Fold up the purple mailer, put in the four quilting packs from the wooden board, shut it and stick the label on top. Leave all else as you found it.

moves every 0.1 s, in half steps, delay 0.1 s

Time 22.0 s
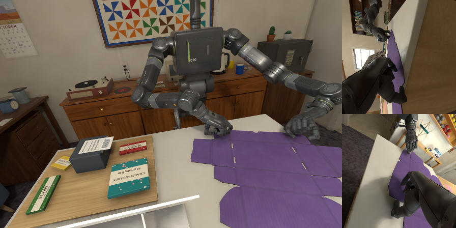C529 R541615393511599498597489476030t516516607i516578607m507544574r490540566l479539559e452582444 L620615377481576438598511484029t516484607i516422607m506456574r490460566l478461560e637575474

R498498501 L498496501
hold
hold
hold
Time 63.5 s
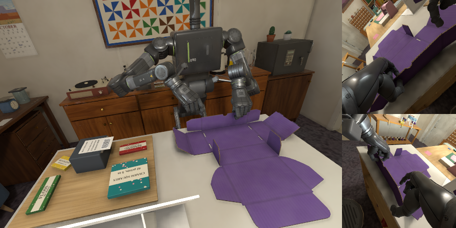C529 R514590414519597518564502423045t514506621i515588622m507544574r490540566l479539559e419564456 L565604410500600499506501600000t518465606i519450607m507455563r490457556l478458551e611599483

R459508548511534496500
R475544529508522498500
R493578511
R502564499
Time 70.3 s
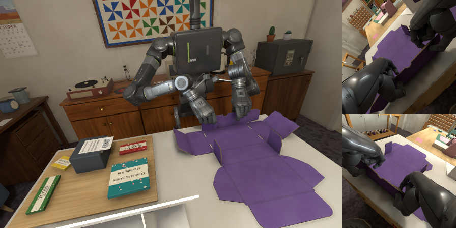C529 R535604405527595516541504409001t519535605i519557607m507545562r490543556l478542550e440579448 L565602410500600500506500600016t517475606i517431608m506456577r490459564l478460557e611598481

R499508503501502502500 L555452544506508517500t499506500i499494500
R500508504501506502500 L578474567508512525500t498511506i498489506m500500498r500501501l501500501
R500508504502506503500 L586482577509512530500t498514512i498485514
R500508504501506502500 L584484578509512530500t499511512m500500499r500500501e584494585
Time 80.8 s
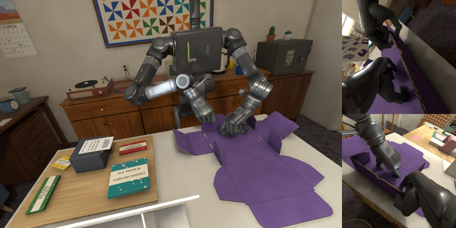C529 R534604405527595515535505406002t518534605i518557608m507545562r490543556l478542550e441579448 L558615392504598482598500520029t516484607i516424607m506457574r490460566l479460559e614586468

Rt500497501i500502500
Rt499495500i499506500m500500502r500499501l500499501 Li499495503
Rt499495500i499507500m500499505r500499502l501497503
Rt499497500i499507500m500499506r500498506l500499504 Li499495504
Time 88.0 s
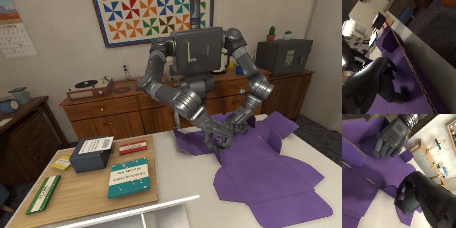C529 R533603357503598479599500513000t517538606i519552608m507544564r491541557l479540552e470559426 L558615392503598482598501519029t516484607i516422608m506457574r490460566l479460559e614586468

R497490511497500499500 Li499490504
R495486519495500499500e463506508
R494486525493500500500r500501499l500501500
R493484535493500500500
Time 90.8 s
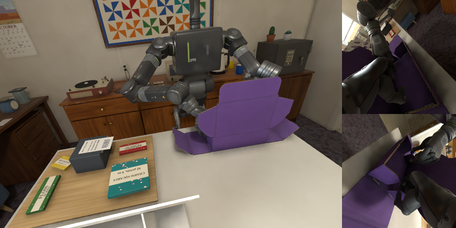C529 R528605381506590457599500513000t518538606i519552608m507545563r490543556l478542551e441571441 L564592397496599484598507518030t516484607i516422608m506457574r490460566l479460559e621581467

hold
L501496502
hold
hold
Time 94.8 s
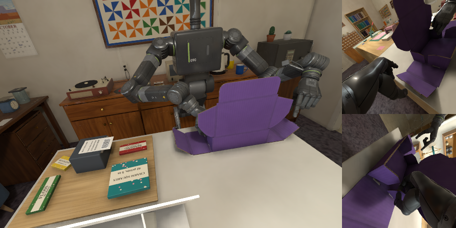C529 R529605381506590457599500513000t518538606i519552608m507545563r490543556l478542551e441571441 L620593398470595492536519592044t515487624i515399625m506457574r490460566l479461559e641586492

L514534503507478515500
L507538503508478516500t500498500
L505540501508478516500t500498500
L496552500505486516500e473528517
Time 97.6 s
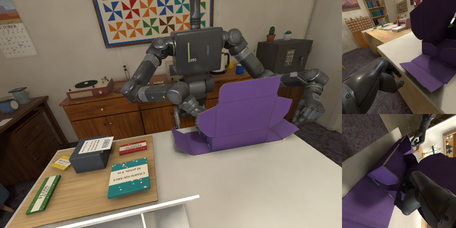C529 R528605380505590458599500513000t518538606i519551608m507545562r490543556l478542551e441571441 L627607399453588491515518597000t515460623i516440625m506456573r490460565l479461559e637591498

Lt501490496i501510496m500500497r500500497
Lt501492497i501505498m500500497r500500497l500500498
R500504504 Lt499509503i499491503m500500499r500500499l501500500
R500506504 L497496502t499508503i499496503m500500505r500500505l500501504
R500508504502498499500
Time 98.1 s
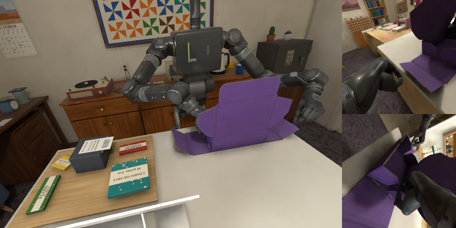C529 R528605381505590458599500513000t518538606i519551608m507545562r490543556l478542551e441571441 L627607399453588491515518597000t516458623i516440625m506457569r490460561l479460556e637591498

Li500504501
R499504503 Lt500497499i500504499
Lt501500500i500502500
Lt500501500i500501500
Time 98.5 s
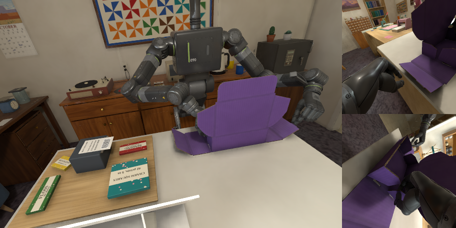C529 R529606381506591458599499513000t518538606i519551608m507545562r490543556l478542551e441571441 L626606399453588491515518597000t515461624i516443625m506456574r490460566l479461560e637592498

hold
hold
L498496501
Lt500499500i500501500
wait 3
L480512502497498511500
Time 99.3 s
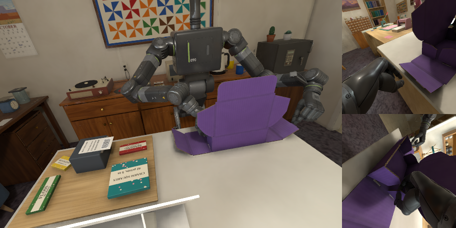C529 R529606381506591458599499513000t518538606i519551608m507545562r490543556l478542551e441571441 L626606399453588491515518597000t515462624i516444626m506456574r490460566l479461560e637591498

L464524503496496521500
L457522503497498518500
L464510498498500508500
L465504496498500504500
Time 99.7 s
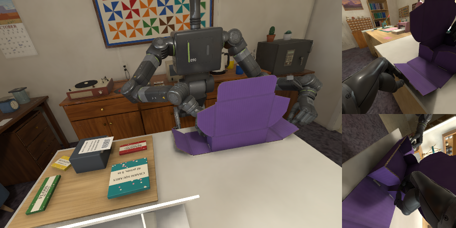C529 R528606381506591458599499513000t518538606i519551608m507545562r490543556l478542551e441571441 L619610399445582489512521597000t515462624i516444626m506456574r490460566l479461560e632596500

L465504496
L462502495501500497500
L459500494500500493500i500500499
L456498494501500490500
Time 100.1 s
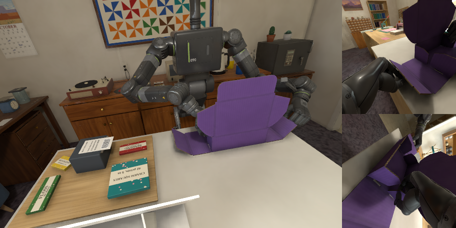C529 R529606381506591458599499513000t518538606i519551608m507545562r490543556l478542551e441571441 L612611398446583489512521597000t515462624i516445626m506456574r490460566l479461560e629597500

L457496495502500492500
L472486496498504497500
L486472499493510500500
L491462501485520502500
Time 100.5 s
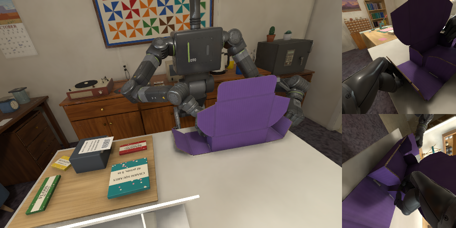C529 R528606381506591458599499513000t518538606i519551608m507545562r490543556l478542551e441571441 L606609397448585489516522596000t515461624i516445625m506456574r490460566l479461560e628598499

L490458499479528501500i500499501
L486462497475532501500i500499501
L484468496475532501500
L479470496475532501500
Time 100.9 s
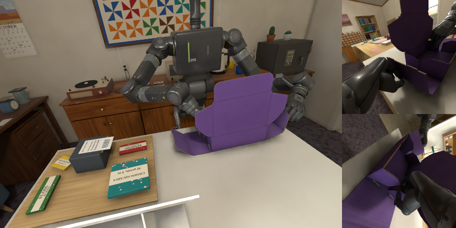C529 R528606381506591458599499513000t518538607i519551608m507545562r490543556l478542551e441571441 L604602397445583487532535588000t515462624i516447625m506456574r490460566l479461560e629596496

L477472497475532501500t500502500i499495501
L476474496475532501500i499494501
L477478497475530501500i499493501
L486486499485518502500
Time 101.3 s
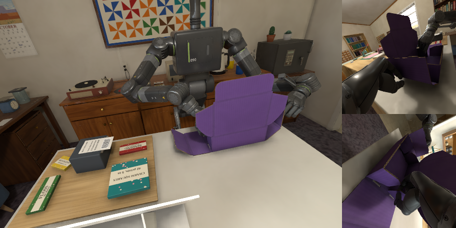C529 R528606381506591458599499513000t518538607i519551608m507545562r490543556l478542551e441571441 L599596396441580485551551569000t515463624i516445625m506456574r490460566l479461560e628594489

Li499494502
L498498501
R501502502 L498498501500500500500
hold
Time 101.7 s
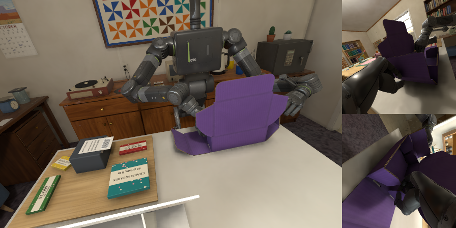C529 R528606381506591458599499513000t518538607i519551608m507545562r490543556l478542551e441571441 L599596396440579485553553566000t515463624i516441626m506456574r490460566l479461560e628594489

Li500498500
L495500499497504499500
L487504498490512499500i500499500
L479500496485518498500
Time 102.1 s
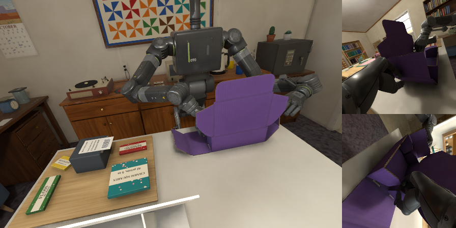C529 R528606381506591458599499513000t518538607i519551608m507545562r490543556l478542551e441571441 L598596395440579485554554565000t515463624i516442625m506456574r490460566l479461560e628594488

L474492495482520497500
L471486494481522495500
L469488495481524495500
L469490495484522496500
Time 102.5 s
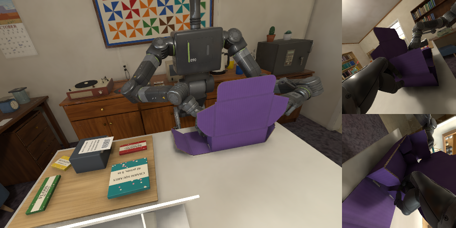C529 R529606381506591458599499513000t518538607i519551608m507545562r490543556l478542551e441571441 L593594394440578483565560546000t515463624i516443625m506456574r490460566l479461560e625592483

L471492494485518498500
L479494496490514499500
L488496500493508500500
L507498503493506497500t500501500i499497501
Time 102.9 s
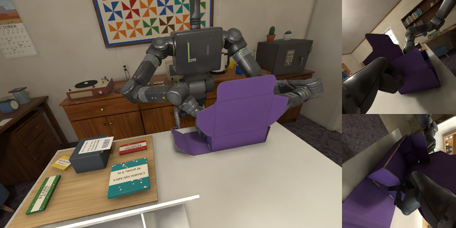C529 R528606381506591458599499513000t518538607i519551608m507545562r490543556l478542551e441571441 L588594393439577484570562534000t515463624i516443625m506456574r490460566l479461560e623590479

L525504506493508492500
L542510507494512490500t500504500i499494500
L549518508493514485500i499495500
L552526508492514484500t500505500i499493500
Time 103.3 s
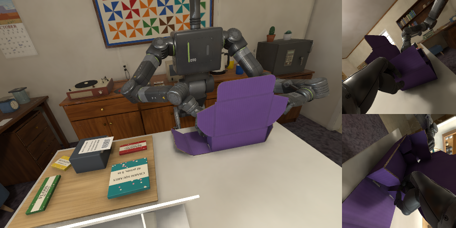C529 R528606381506591458599499513000t518538607i519551608m507545562r490543556l478542551e441571441 L596596394443581484576559526004t515467624i515438626m506456574r490460566l479461560e627587477

L545530508492514484500
L542522507495512484500t500505501i499493500
L544502506496508486500t500503500
L539486507498504489500t500504500
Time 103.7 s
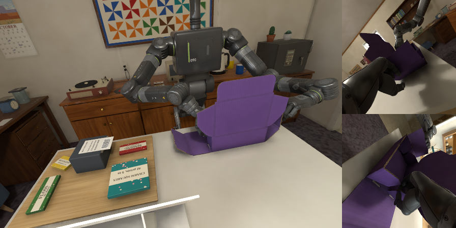C529 R529606381506591458599499513000t518538607i519551608m507545562r490543556l478542551e441571441 L604601395450585485583553518012t515471625i515432626m506456574r490460566l479461560e630584476

L526480508499500491500i501500500
L515478505t500504500i501500499
L512478504499500494500
L511480503t500504500i500497500
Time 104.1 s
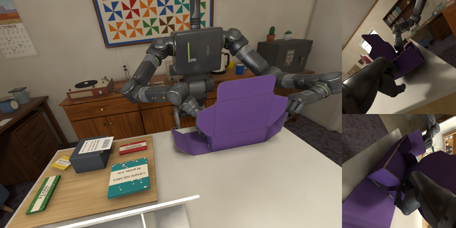C529 R529606381506591458599499513000t518538607i519551608m507545562r490543556l478542551e441571441 L610597396454588484586548517017t515475624i515431625m506456574r490460566l479461560e633580476

L508484505
L507488503t500504500i499496500
L507490503
L505492501
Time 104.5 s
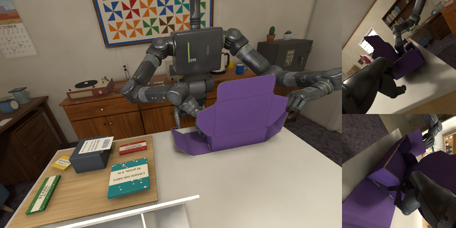C529 R529606381506591458599499513000t518538607i519551608m507545562r490543556l478542551e441571441 L611594396455588484587547516023t515480624i515427625m506456574r490460566l479461560e634579476

L501494502
hold
hold
hold
R500500500 L481490507498496501500
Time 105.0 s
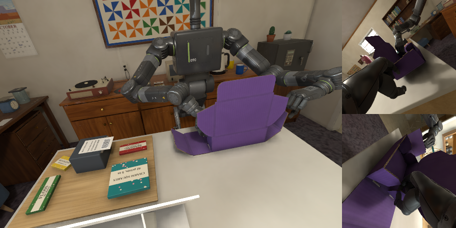C529 R529606381506591458599499513000t518538607i519551608m507545562r490543556l478542551e441571441 L612594396455588484587547516024t515480624i515426625m506456574r490460566l479461560e635579475

R501498497 L460484508498494504500
L436482502497496511500
R500498500 L422486491496498516500
L417502487496500521500
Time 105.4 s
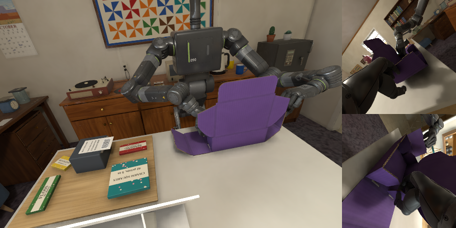C529 R529605381506591458599500513000t518538607i519551608m507545562r490543556l478542551e442571441 L603591397451585482584551518024t515480624i515426625m506456574r490460566l479461560e630584477

L422516486496500524500t500501500i500499500
L433528489495500522500
L443526490496500516500t500502500i500497500
L454514490499500498500
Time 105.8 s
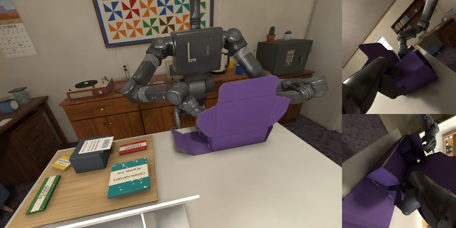C529 R529605381506591458599499513000t518538607i519551608m507545562r490543556l478542551e442571441 L587594394439577479575564516025t515481624i515424625m506456574r490460566l479461560e622590477

L460500492504500479500t501503500i501497500
L464494494507500465500t501503500i501498501
L464496494510500462500t500504500i501497501
L469500495508500463500i501497500
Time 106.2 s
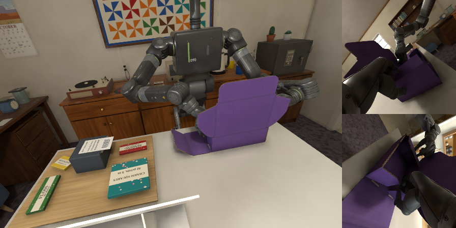C529 R529605381506591458599500513000t518538607i519551608m507545562r490543556l478542551e442571441 L580595392451585482584552518031t515484624i515420626m506456574r490460566l479461560e621588474

L475502497505500466500i500498500
L488502500504498479500t500501500
hold
L499500503t501497500
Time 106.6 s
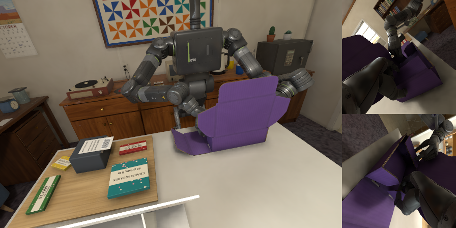C529 R529605381506591458599499513000t518538607i519551608m507545562r490543556l478542551e442571441 L576596391468594485592535520036t515488624i516418626m506456574r490460566l479461560e621585471

Lt501491499i500508499m500500498r500500498l500500499
Lt501484498i501515498m500500497r500500497l501500497
L498500501501502495500t501483498i501516498m500500497r500500497
L497502499503502486500m500500497r500500497l501499497
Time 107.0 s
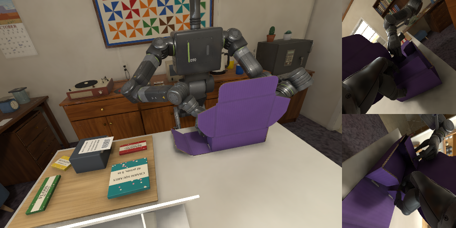C529 R529605381506591458599499513000t518538607i519551608m507545562r490543556l478542551e442571441 L577596391468594485592534520030t515485624i516423625m506456572r490460564l479461558e621586471

L495502499504500479500t500493499i500501500m500500497r500500497
L496504500504500476500m500500497r500500497l500500498
L497504502505500478500t500497500m500500499r500500499
L498504501503500482500t500501500i500501500m500500502r500500502l500500501
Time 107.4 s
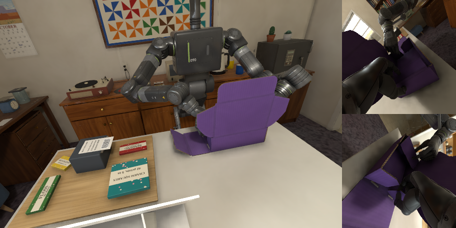C529 R528605380506591458599500513000t518538607i519551608m507545562r490543556l478542551e442571441 L577597391482598489596520521022t515480624i516429624m506456568r490460560l479461555e622582468

L501504502502500485500t500498500m500500506r500500505l500500505
L504506502503500486500t500494500i500504500m500500503r500499503l500500503
L507504503m500500499r499499499l500499499
L507504503500500500500t500495500i500505500m500500497l500500497
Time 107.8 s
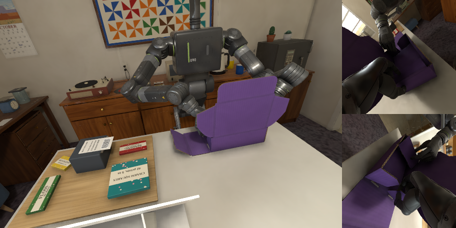C529 R528605380506591458599499513000t518538607i519551608m507545562r490543556l478542551e441571441 L577598391492599491597510521019t515478624i516430625m506456572r490460564l479461558e622581467

L509502504499500505500t500495499i500506499m500500497r500500497l500500498
L509502504498500508500t500495499i500506499m500500497r500499498l500500498
L509502504497500511500t501495499r500499498
L509502504496500516500i501506499
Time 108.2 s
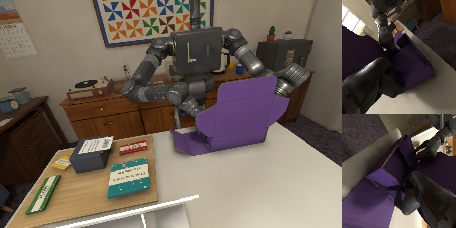C529 R528605380506591458599499513000t518538607i519551608m507545562r490543556l478542551e442571441 L578599392488599490597513521016t515475624i515432625m506456568r490459561l478460555e622582468

L512502504495500519500t500496500i501507499
L512502504495500522500
L512502504495500522500
L509504504496500521500t500497500i501508499
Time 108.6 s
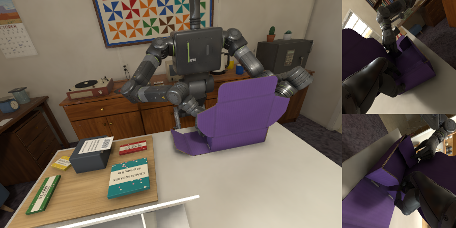C529 R528605381506591458599499513000t518538607i519551608m507545562r490543556l478542551e442571441 L579599392477597487595525520013t515473624i515432625m506456567r490459560l478460554e623584471

L507504503496500521500
L505504501495500519500t501497499
L505504501495500515500
L504502502498500508500
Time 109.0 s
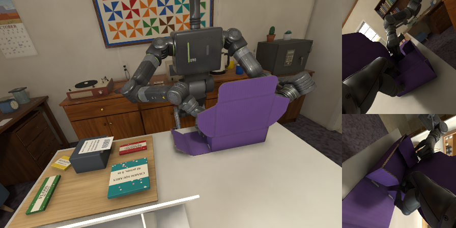C529 R528605381506591458599499513000t518538607i519551608m507545562r490543556l478542551e442571441 L580599392463591484590540519012t515472624i516433626m506456567r490459560l478460554e622587474

Lt500498500i501508498
hold
hold
L498516501
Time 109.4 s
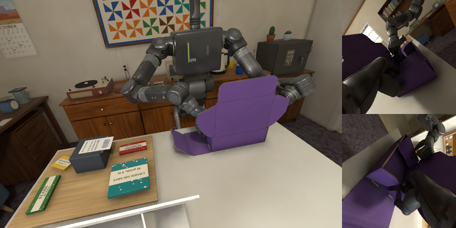C529 R528605381506591458599499513000t518538607i519551608m507545562r490543556l478542551e442571441 L580600392461590484589542519012t515472624i516433625m506456567r490459560l478460554e622587474

L497528502l501499500
L497536502502500499500t500497499m500499499r500500499
L497540502503500493500t501495499i500507498m500500499l500499499
L497542502506500480500t501493499i500506499m500500499r500499498l500499498
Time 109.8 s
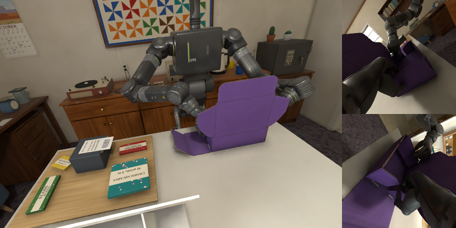C529 R528605381506591458599500513000t518538607i519551608m507545562r490543556l478542551e442571441 L580601392461591483589542518012t515472623i516436625m506454564r490458559l479459554e621588474

R503502501 L497544502510500470500r500499498
L498544504509500476500i501506499m500502501r500499498l500500498
Lm500501501r500499498l500500499
Lm500501502
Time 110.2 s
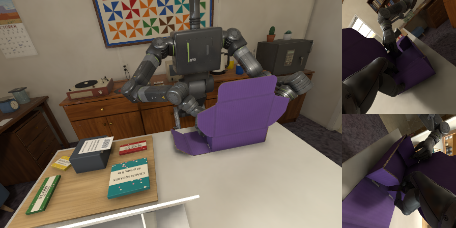C529 R528605381506591458599499513000t518538607i519551608m507545562r490543556l478542551e442571441 L579602392475595485594528519011t516471624i516436625m506454561r490457557l478459552e622586472

hold
hold
Lt501487497i502512497m500502504r500501501
L503542505506500499500t501486496i502513496m500502505r500501502l501501501
Lt501484496i502514496m500502506l501501502
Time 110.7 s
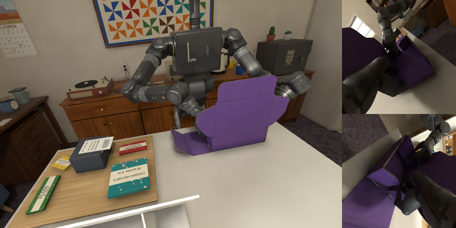C529 R528605381506591458599499513000t518538607i519551608m507545562r490543556l478542551e442571441 L579602392475596485594528519011t515472624i516437625m506454561r490458557l478459552e622585472

L503542505505500497500t501483495i502515495r500501502
Lt501482495i502516495
L503542505506500499500t501482494i502517494
L505542504508500498500t501481494
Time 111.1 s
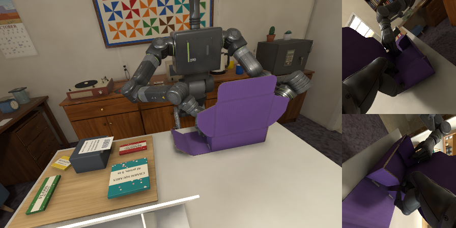C529 R528605381506591458599499513000t518538607i519551608m507545562r490543556l478542551e442571441 L580602392477596485595526520009t515471624i516438624m506454561r490459559l479460553e622585472

Lt502480493i503518493
L505544504t502479493i503519493r500499499
Lt502478492i503520492m500501505
hold
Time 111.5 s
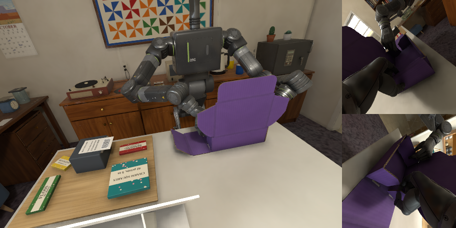C529 R528605381506591458599499513000t518538607i519551608m507545562r490543556l478542551e442571441 L580602392478597486595525520008t515470623i516439624m506454561r490458559l479460553e622585472

Lt502476491i504521491l500499499
hold
Lt502475491i504522491m500501503r499500499
Lt502480494i503517494r499499498l500500499
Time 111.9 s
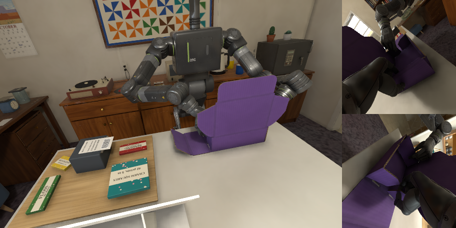C529 R528605381506591458599499513000t518538607i519551608m507545562r490543556l478542551e442571441 L580602392478597486595524520008t515470624i516439624m506454561r490457558l478459552e622585472

Lt501485496i502513496m500501502
Lt501487497i501510497
L503542505505500501500t501489497i501508497r500500499l500499499
Lt501491498i501506498
Lt501492498i501505498
Lt500493498i500504499
hold
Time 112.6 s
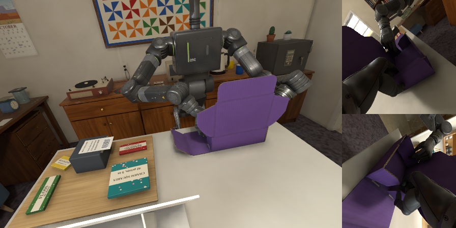C529 R528605381506591458599499513000t518538607i519551608m507545562r490543556l478542551e442571441 L579603392479597486595524520010t515472624i516439624m506454560r490457556l478458551e622585471

Lt500493499i500504499
hold
Lt501490498i501506498m500501504r500500501l501501501
L506542506t502479494i503517494m500501505
Lt503468487i505527487
Lt504466485i506528486m500501504
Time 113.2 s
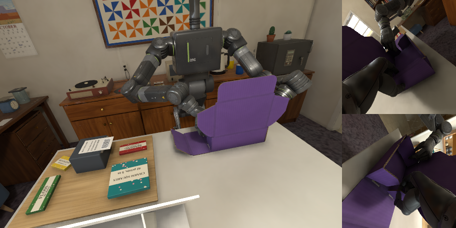C529 R528605381506591458599499513000t518538607i519551608m507545562r490543556l478542551e442571441 L579603392479597486595524520009t515471624i516440624m506454560r490457557l478459552e622585471

L506544506t504466485i505527486m500501503r500500499
Ll500499499
Lt504466485m500501502
hold
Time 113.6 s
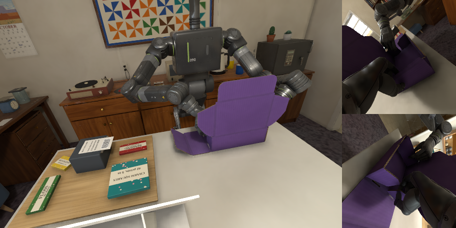C529 R528605381506591458599499513000t518538607i519551608m507545562r490543556l478542551e442571441 L580603392479597485595523520007t515470624i516443623m506454561r490457556l478458551e622585472

L506544506
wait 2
Lt503473490i504520491r500499499
Lt502479493i503514494
L505544504t502483495i502510496
Lt501486496i501508497
Lt501488497i500506498
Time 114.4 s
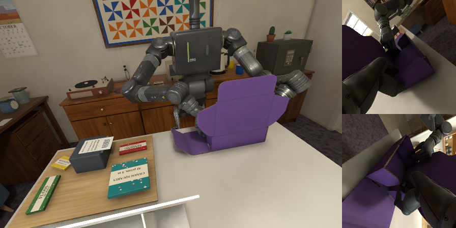C529 R528605381506591458599499513000t518538607i519551608m507545562r490543556l478542551e442571441 L579603392480597486595523520008t515471624i516442624m506454560r490457556l478458551e622585471

Lt501489498i501504499
Lt501490498i501503499
Lt500491498
Li500503499
